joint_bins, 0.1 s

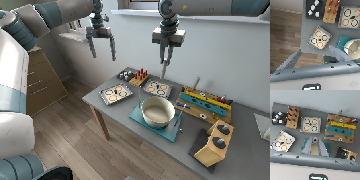R joints 122 9 -105 81 -76 85 -95, 676 7 328, 30 -9 -95, -27 -96 0, 23. L joints 118 44 -105 72 -72 101 -152, 679 388 311, 0 0 -100, 0 -100 0, 128. Torso joints 639. Base. Head 16 41. Camera 138 25 572, 72 21 -66, 28 -96 0

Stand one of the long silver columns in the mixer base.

132 122 130 130 132 129 135 23 128 128 128 128 128 128 128 255 128 128 128 128 128 128
